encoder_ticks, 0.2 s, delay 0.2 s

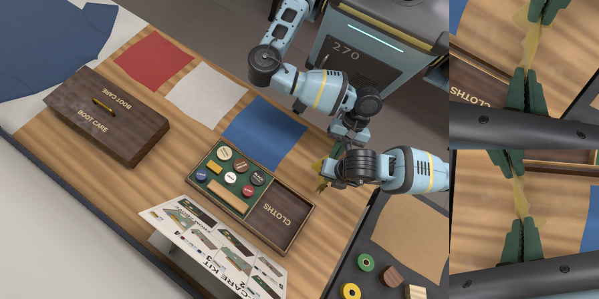R joints 98 1 -90 108 -127 94 90, 397 100 149, 44 12 -89, 28 -96 1, 3. L joints 102 30 -86 92 95 -93 -102, 473 120 148, -19 -6 -98, -27 96 -1, 3. Torso joints 467. Base. Camera 926 -31 969, -37 -19 -91, -56 82 6
3164,2057,1020,3281,598,3114,3068,3,3206,2385,1068,3098,3131,993,890,3,467,0,0,2048

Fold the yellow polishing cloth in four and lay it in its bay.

3189,2153,1019,3285,614,2983,2827,6,3209,2380,1088,3054,3114,1023,1033,5,467,0,0,2048
